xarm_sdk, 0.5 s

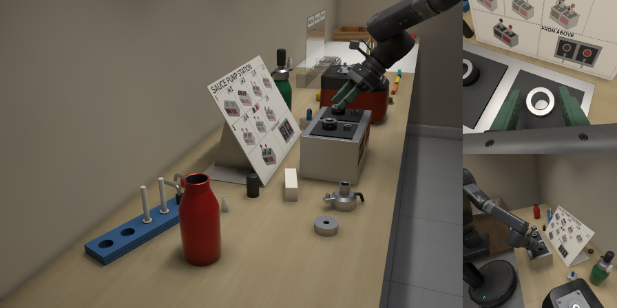R 564 -372 163, 62 28 -73, 41 -91 0, 48. Base. Camera 401 873 540, 35 -85 -40, -93 -36 -4
arm.set_servo_cartesian([563.7, -372.4, 163.1, 179.9, -42.9, 24.2])
arm.set_gripper_position(370)
base.move(0.0, 0.0, 0.0)

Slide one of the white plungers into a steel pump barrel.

arm.set_servo_cartesian([583.5, -326.1, 192.3, 179.7, -42.7, 24.9])
arm.set_gripper_position(339)
